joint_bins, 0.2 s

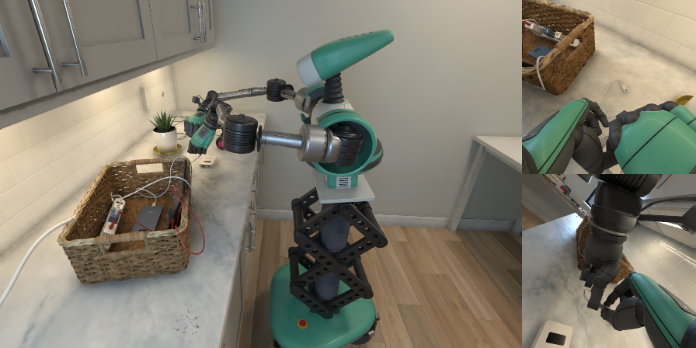R joints 102 55 -97 89 136 -45 -61, 571 -125 1033, 19 30 -93, 24 91 34, 0, tips 15 40 124, 16 55 126, 6 45 63, -10 42 56, -22 42 51. L joints 103 8 -94 83 69 -81 149, 556 -114 1012, 22 -57 -79, -52 -76 40, 10, tips 17 -29 107, 18 -64 108, 6 -43 74, -10 -40 66, -22 -39 59. Torso joints 257. Base. Camera 236 1007 1494, 4 -88 -47, -100 -5 1

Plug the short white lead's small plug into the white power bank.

128 128 128 128 128 128 128 0 128 128 128 128 128 128 128 128 128 128 128 128 128 128 128 120 141 136 133 134 146 112 26 128 128 128 128 128 128 128 128 128 128 128 128 128 128 128 128 128 128 128
